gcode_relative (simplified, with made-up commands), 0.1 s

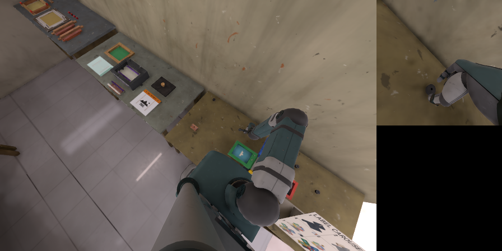R 574 72 841, 0 0 -100, 99 11 0, 24, tips 15 20 124, 15 74 125, 7 44 73. Base. Camera -18 210 1853, 27 24 -93, 66 -75 0

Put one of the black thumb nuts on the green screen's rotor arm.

G91 G1 X0.4 Y1.1 Z-5.6 A0.0 B0.0 C0.0 S16.2
M100 (thumb) 1.0 6.7 -1.1
M100 (index) 1.0 -7.0 -1.2
M100 (middle) 0.0 0.0 -2.1
